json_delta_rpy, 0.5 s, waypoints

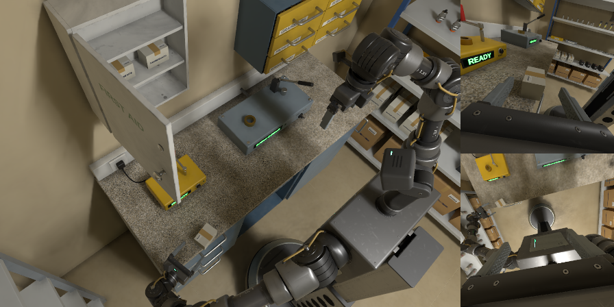R 316 21 767, 0 0 -100, 0 -100 0, 110. L 403 466 87, 23 -95 -19, -97 -24 0, 88. Camera 144 634 1445, 33 -38 -87, -65 -76 9

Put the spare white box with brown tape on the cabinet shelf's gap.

{"left": {"position": {"x": 20.3, "y": -60.8, "z": -37.0}}}
